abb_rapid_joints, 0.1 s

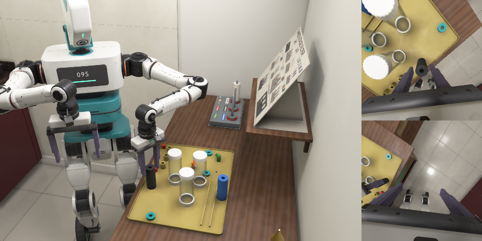R joints 95 7 -75 70 -91 107 -117, 508 -15 252, 0 0 -100, 0 -100 0, 128. L joints 77 51 -80 107 83 -93 86, 444 238 102, 0 0 -100, 52 -85 0, 57. Torso joints 389. Base. Camera 1506 192 985, -84 14 -53, 17 99 -1
T_ROB_R: MoveAbsJ [94.9,7.3,-74.6,69.5,-91.1,106.7,-117.2], vmax, fine, tool0;
T_ROB_R: g_MoveTo 128.0;
T_ROB_L: MoveAbsJ [77.2,51.3,-79.8,106.6,82.6,-92.6,85.9], vmax, fine, tool0;
T_ROB_L: g_MoveTo 56.5;
Set_torso [389.1];
Set_base [0.0,0.0,0.0];

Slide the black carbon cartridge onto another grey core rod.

T_ROB_L: MoveAbsJ [76.1,51.3,-80.2,106.5,81.5,-91.4,85.8], vmax, fine, tool0;
